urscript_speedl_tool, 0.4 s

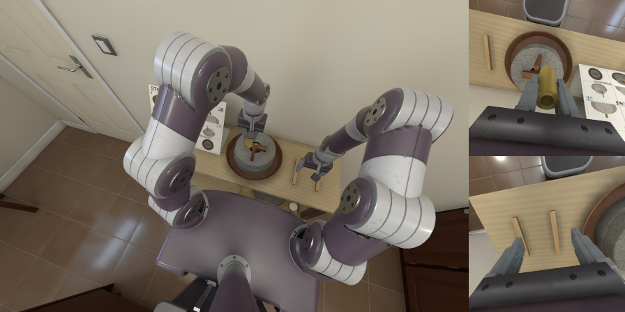R 331 710 295, 0 100 1, -96 0 29, 83. L 63 572 391, 0 100 0, -95 0 30, 31. Base. Head 17 62. Camera 867, 0 89 47, 100 0 0

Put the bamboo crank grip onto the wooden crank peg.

speedl(in_tool([0.000, 0.000, 0.000, 0.00, 0.00, 0.00]), a=5) # right
rq_move(29) # right
speedl(in_tool([0.000, -0.020, 0.006, 0.00, 0.00, 0.00]), a=5) # left
rq_move(254) # left
set_base([0.000, 0.000, 0.000])
set_head([0.00, 0.00])
